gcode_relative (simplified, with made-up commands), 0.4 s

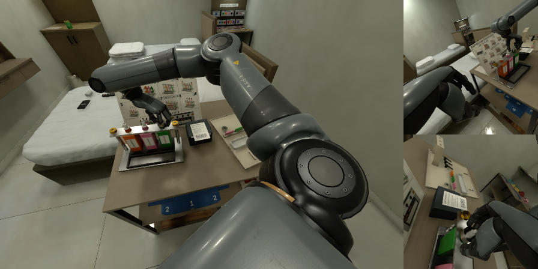R 561 -173 171, -1 0 -100, -79 -61 0, 40, tips 17 18 123, 26 74 124, 6 75 124, -13 40 66. L 617 356 304, -16 -30 -94, -68 72 -12, 12, tips 17 -26 124, 25 -67 125, 6 -44 75, -13 -40 66. Base. Head -38 48. Camera 113 -49 564, 53 -41 -74, -62 -79 0

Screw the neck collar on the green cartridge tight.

T1 G91 G1 X-0.6 Y0.5 Z-0.2 A-0.3 B-0.3 C-0.7 S31.9
T1 M100 (thumb) -0.1 5.5 0.0
T1 M100 (index) 0.4 -3.7 0.0
T1 M100 (middle) 0.0 -4.3 0.0
